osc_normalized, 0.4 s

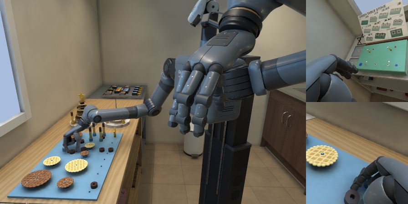R 606 -341 26, 9 33 -94, 93 -37 -4, 12, tips 16 25 123, 25 64 125, 6 44 67, -13 41 59. L 393 441 476, 0 0 -100, -94 -34 0, 96, tips 17 13 122, 29 -106 123, 6 -107 125, -18 -107 121. Base. Camera 599 706 596, -38 -87 -30, -92 40 1

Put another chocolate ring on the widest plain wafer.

[-0.002, -0.003, 0.050, 0.000, 0.000, 0.000, 1.00, 0.000, 0.000, 0.000, 0.000, 0.000, 0.000, 0.000, 0.004, -0.019, -0.001, 0.009, -0.015, 0.000, 0.000, 0.000, 0.000, 0.000, 0.000, -1.00, 0.000, 0.000, 0.000, 0.000, 0.000, 0.000, 0.000, 0.000, 0.000, 0.000, 0.000, 0.000, 0.000, 0.000, 0.000]
